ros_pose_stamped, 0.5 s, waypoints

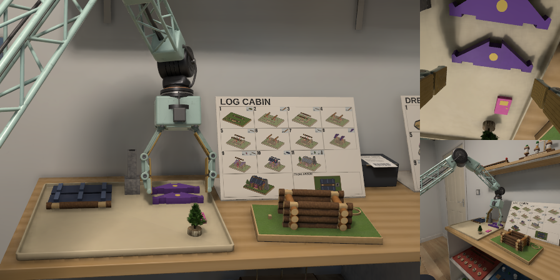R 669 -442 872, -37 0 -93, -1 -100 0, 142. Base. Camera -664 -278 1355, 95 -17 -25, -17 -98 3
pose: {position: {x: 0.6688, y: -0.4425, z: 0.8723}, orientation: {x: -0.982, y: 0.007, z: 0.189, w: 0.000}}
gripper: {position: 0.1424}
base: {forward: 0.0000, left: 0.0000, turn_left: 0.000}

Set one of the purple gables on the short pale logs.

pose: {position: {x: 0.6935, y: -0.4433, z: 0.8453}, orientation: {x: -0.982, y: 0.007, z: 0.189, w: 0.001}}
base: {forward: 0.0000, left: -0.0001, turn_left: 0.000}
